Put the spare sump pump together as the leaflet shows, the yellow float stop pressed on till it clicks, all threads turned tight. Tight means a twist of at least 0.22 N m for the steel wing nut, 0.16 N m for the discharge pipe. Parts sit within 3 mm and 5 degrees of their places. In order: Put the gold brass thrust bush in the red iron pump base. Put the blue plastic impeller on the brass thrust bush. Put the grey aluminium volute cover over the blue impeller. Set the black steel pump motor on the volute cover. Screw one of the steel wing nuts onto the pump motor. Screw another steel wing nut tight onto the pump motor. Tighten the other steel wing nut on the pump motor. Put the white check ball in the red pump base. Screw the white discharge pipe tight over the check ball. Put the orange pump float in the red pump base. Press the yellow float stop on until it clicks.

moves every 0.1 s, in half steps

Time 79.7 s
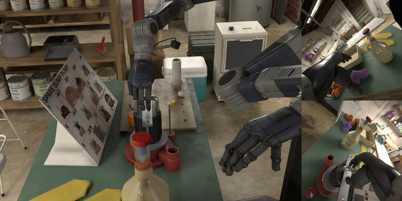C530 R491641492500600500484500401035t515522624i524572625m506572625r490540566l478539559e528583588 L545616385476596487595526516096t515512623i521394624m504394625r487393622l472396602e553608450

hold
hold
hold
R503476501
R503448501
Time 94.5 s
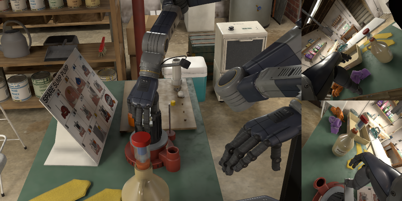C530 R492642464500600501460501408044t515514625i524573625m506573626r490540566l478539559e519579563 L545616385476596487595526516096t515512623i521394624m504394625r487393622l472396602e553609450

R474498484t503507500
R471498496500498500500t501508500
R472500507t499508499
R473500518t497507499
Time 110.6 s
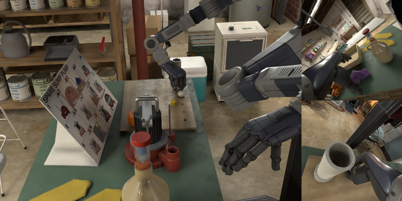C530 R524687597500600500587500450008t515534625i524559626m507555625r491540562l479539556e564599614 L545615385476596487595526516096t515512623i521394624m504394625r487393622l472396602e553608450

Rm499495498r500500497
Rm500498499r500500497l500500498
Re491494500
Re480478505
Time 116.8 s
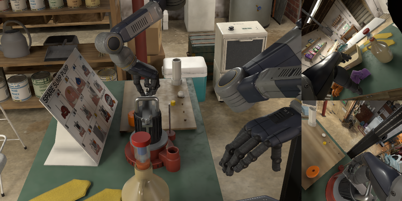C530 R491642511500600500596500529007t515534625i524559625m506553625r490543556l478542551e517568548 L545616384476596487595526516096t515512623i521394624m504394625r487393622l472396602e553609450

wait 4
Rt502512496m501500500
Rt501506499i499495499m501500500
R504498505t500499500i500501500m499500500
Rt500498500i500502500m499502500
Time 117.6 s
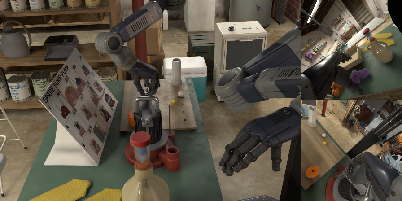C530 R491642511500600500596500529008t515533625i524560626m506553625r490543556l478542551e517568549 L545616384476596487595526516096t515512623i521394624m504394625r487393622l472396602e553609450

R507498505t500498500i500503500m500503500
R510498506t500497500i500504500m500505500
R509498509t501493499i500508500m500512500r500499502l500499502
R510498520500502500500t501488499i500512500m500517500r500497504l500499503
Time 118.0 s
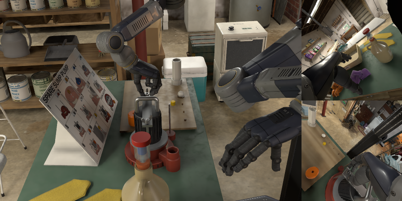C530 R492642512500600500596500529020t514527625i524565626m506559625r490543556l478541551e517567551 L545616385476596487595526516096t515512623i521394624m504394625r487393622l472396602e553609450

R513498531500504500500t502488499i500509500r500498506l501498506
R517498532500504500500r500499504l500500504
R522498527500504500500t501500500l500499502
R530498516500506500500t500503500r500500502l500500502
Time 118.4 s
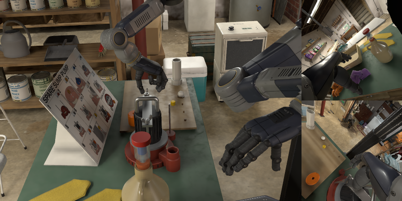C530 R495642518500600500596500527042t515516624i524574626m506573625r490541562l478540556e517566560 L545616385476596487595526516096t515512623i521394624m504394625r487393622l472396602e553609450

R534498506t500504500
R532498493500504500500r500500502e500492509
R530500483500504500500t499505500r500500502l500500502
R525500474499504498500t499506500r500500502
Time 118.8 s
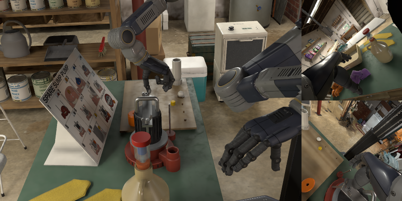C530 R501642517500600501597500523041t517517624i524574626m506573625r490540564l478540558e517565564 L545616385476596487595526516096t515512623i521394624m504394625r487393622l472396602e553609450

R518498469499504498500t498506500
R504498467498504501500l501499501
R491500469498504501500t497502500
R481500474500504500500t496500500
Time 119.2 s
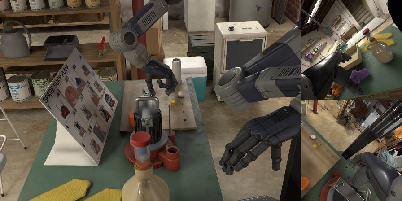C530 R502642510500600500598500520034t517524624i524574626m506573625r490540566l479539560e517566559 L545615385476596487595526516096t515512623i521394624m504394625r487393622l472396602e553609450

R475500481500504500500
R471500494500504500500t496496500
R470500508500504500500t498495500
R474500519500506500500t500494500
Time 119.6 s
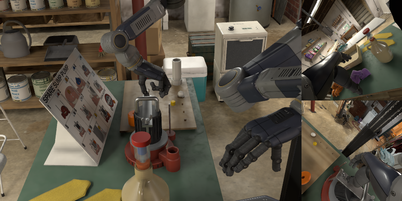C530 R496642508501600500599499517034t512524624i524574626m506573625r490540566l479539560e517568553 L545616384476596487595526516096t515512623i521394624m504394625r487393622l472396602e553609450

R482500527t502494500
R492500533501504502500t503495500e499494516
R501500535501506502500t504496500e501488529
R513498531t505497501
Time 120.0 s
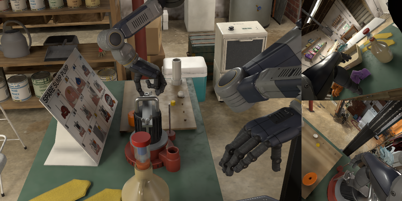C530 R493642513500600500599500513040t511519624i524574626m506573625r490540566l479539560e517567557 L545616384476596487595526516096t515512623i521394624m504394625r487393622l472396602e553608450

R524498526500504500500t506499501
R531498518500506500500t506502501
R535498508t505505500
R536498496499504498500t504507500
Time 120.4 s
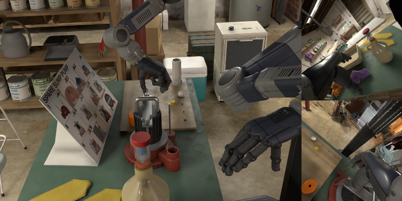C530 R498642517500600500600500510044t516514625i524574626m506573625r490540566l479539560e518566565 L545616385476596487595526516096t515512623i521394624m504394625r487393622l472396602e553608450

R532498484499506498500t502508499
R524500473t500508499
R513500467500504500500t498506499e497500475
R501498466500504500500t497505499
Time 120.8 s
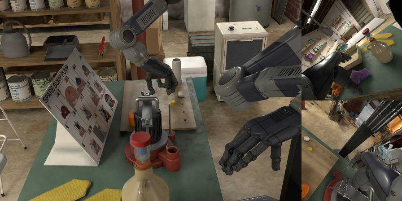C530 R503642512500600500600500506037t520521624i524574626m506573625r490540566l479539560e517567564 L545616385476596487595526516096t515512623i521394624m504394625r487393622l472396602e553608450

R491498469500504500500t495503500
R483500475500504500500
R474500484500504500500t494499500
R470500497500504500500t495496500
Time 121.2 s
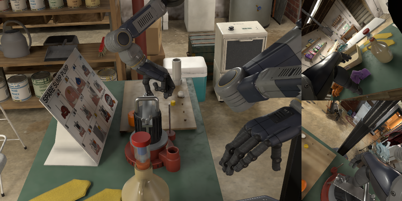C530 R499642507501600500600499503032t516526624i524574626m506573625r490540566l479539560e517568558 L545615385476596487595526516096t515512623i521394624m504394625r487393622l472396602e553609450

R470500508498504501500t496495500
R474500519499504503500t498493501
R481500529501504502500t500493501
R492500535500506500500t502493501
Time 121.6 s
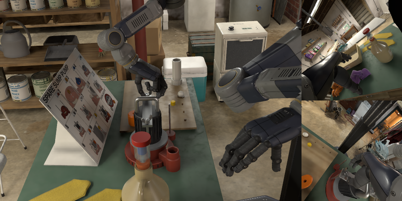C530 R493642509500600500600500500036t511522624i524574626m506573625r490540566l479539560e517569557 L545616384476596487595526516096t515512623i521394624m504394625r487393622l472396602e553609450

R505500533t504495501e499496525
R515500531500504500500t505497501e503488534
R524498526502506499500t506498501
R532498516500506500500t506501500
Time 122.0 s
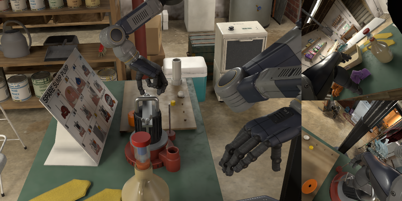C530 R495642515500600500600500496043t512515625i524574626m506573625r490540566l479539560e517567564 L545616384476596487595526516096t515512623i521394624m504394625r487393622l472396602e553608450

R536498505500504500500t506503500
R535498494500504500500t505506499
R532498483500504500500t503507499
R522500472500504500500t500508499
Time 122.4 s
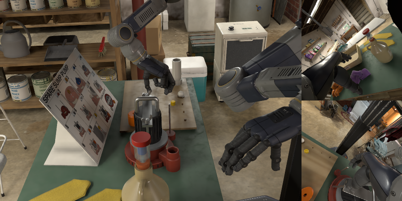C530 R502642514500600500600500493042t519516625i524574626m506573625r490540566l479539560e518567569 L545616385476596487595526516096t515512623i521394624m504394625r487393622l472396602e553608450

R512500465499504498500t498507499
R500498467499504498500t497506499e495504467
R490498469500504500500t495504500e496500464
R480498476499504503500t494502500e498504468
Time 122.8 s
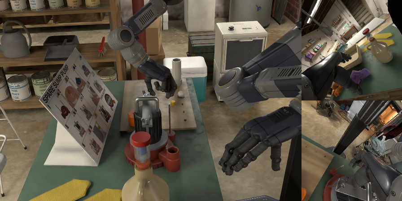C530 R502642508501600500599499489034t520524624i524574626m506573625r490540566l479539560e517568564 L545616385476596487595526516096t515512623i521394624m504394625r487393622l472396602e553609450

R474500484498504501500t494500500e497508466
R470502497500504500500t495497500e499508470
R469500510500504500500t496495501e500504482
R475500521500506500500t498494501
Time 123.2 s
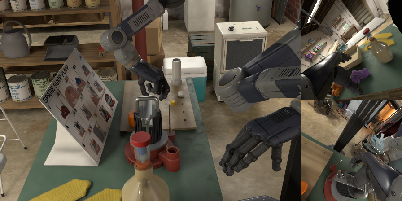C530 R495642506500600500599500486033t512526623i524574626m506573625r490540566l479539560e517569558 L545616384476596487595526516096t515512623i521394624m504394625r487393622l472396602e553609450

R485502529t500493501
R494500534501504502500t502494501
R506500535500504500500t503494501
R517498530500506500500t505496501
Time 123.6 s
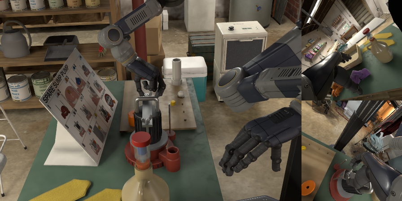C530 R493642512500600500599500483039t511519624i524574626m506573625r490540566l479539560e518569563 L545616384476596487595526516096t515512623i521394624m504394625r487393622l472396602e553609450

R525498524
R532498516500504500500t506500500
R536498505500506500500t506502500e503494525
R533498491t505505499e503494512
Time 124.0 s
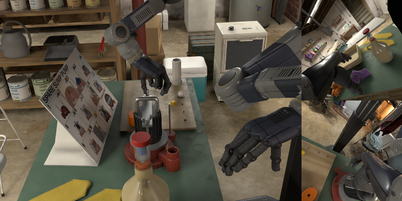C530 R499642515500600500598500479044t515514625i524574626m506573625r490540566l479539560e519568571 L545616385476596487595526516096t515512623i521394624m504394625r487393622l472396602e553609450

R531498481500504500500t503506499e500498500
R522500472499504498500t501507499
R510500466499504498500t499507499
R497498466500506500500t498506499
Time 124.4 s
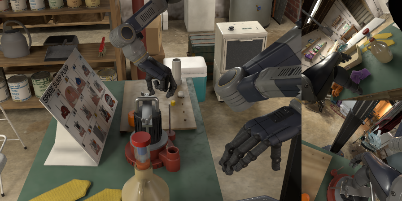C530 R503643510501600500597500476040t520519624i524574626m506573625r490540566l479539560e518568570 L545615385476596487595526516096t515512623i521394624m504394625r487393622l472396602e553608450

R487498469t497505500
R480498476498504501500t495504500
R473500486498504501500t494501500
R470500499500504500500t494498500
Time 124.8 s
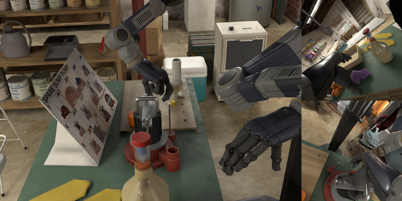C530 R499642505500600500596500472032t518526624i524574626m506573625r490540566l479539560e518569564 L545615385476596487595526516096t515512623i521394624m504394625r487393622l472396602e553608450

R469500510500504500500t495496500
R474502519501504502500t496494501e498500492
R483502528501504502500t497492501e497494504
R494500534500504500500t499491501
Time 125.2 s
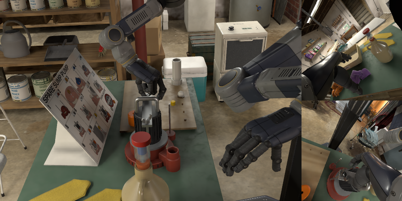C530 R493643507500600500595500470032t511526623i524574626m506573625r490540566l479539560e517569563 L545616384476596487595526516096t515512623i521394624m504394625r487393622l472396602e553609450

R503500534500504500500t501491501
R506500526t504492501
Rt506492501
Rt508494501
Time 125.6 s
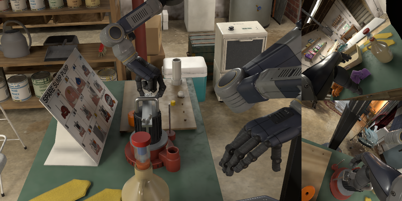C530 R494643511500600500595500468039t508519624i524574626m506573625r490540566l479539560e518569567 L545616384476596487595526516096t515512623i521394624m504394625r487393622l472396602e553609449

Rt509496501
Rt509499501i500498500m500499500
R501500511t506511501i500489500m500491501
R497498512502504499500t505513500i500488500m500489500
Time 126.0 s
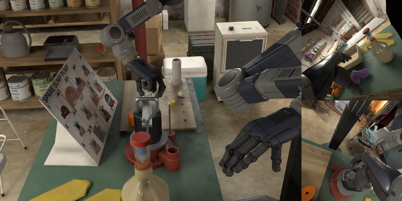C530 R494643511500600500595500468037t511519624i524571626m506571625r490540566l479539560e518569567 L545616384476596487595526516096t515512623i521394624m504394625r487393622l472396602e553609449

R497498512t504513500i500494500m500495500
R498500510t505508500i500497500m500496500
R498500510t505503499i500498499m500499499
R499498512t505506498i499496499m500495498l500500499
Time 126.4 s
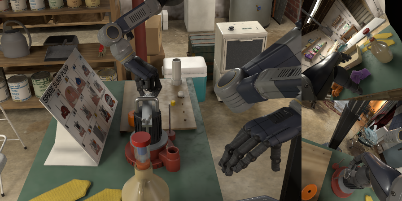C530 R492642511500600500594500467022t510527625i524562626m506566626r490540566l479539560e518569566 L545616384476596487595526516096t515512623i521394624m504394625r487393622l472396602e553609449

R497498512t506510497i499495498m500493497r500500497l500500497
R495498513t506512497i499495498m500492497l501500497
R497498512501512502500i500497499r500500497
R499498512501528502500r500500497l501501497
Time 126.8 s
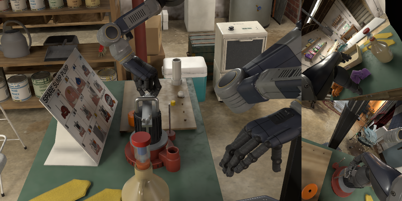C530 R491643512500600500593500464016t511531623i523557623m506568626r491540563l479539557e518569567 L545616384476596487595526516096t515512623i521394624m504394625r487393622l472396602e553609449

R502496513500536500500
R502498513500538500500e508494539
R502498513503538501500r499500497l500500498
R503496512503538501500
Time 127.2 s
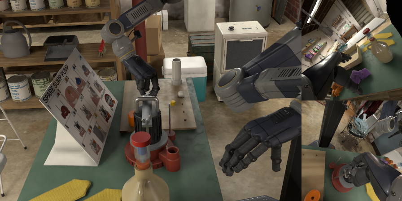C530 R491642512500600500581500441016t510532623i523557624m506569626r490540560l479540554e520569575 L545616384476596487595526516096t515512623i521394624m504394625r487393622l472396602e553609450

R503496512500538500500
R503498512500538500500r500501498l500501498
R503498512500538500500
R505498511500538500500e513492536
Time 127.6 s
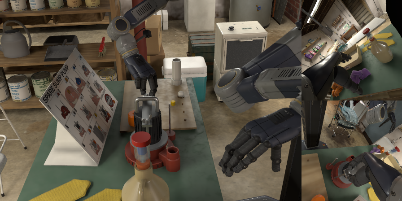C530 R491642512500600500561500421016t510532623i523557624m506569626r490541557l479541552e523569583 L545616384476596487595526516096t515512623i521394624m504394625r487393622l472396602e553609450

R504498509502540499500
R504498509503540501500r500501499l500501499
R504498509501538502500
R504498509500538500500
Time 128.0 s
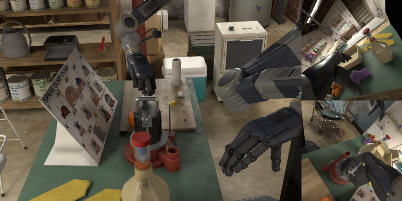C530 R491642511500600500537500407015t510532623i523557624m506569626r490542556l478541551e526567591 L545616384476596487595526516096t515512623i521394624m504394625r487393622l472396602e553609450

R506498508500538500500r499502499e511484523
R506498508502538499500e510474520
R506498508502538499500
R506496508500538500500
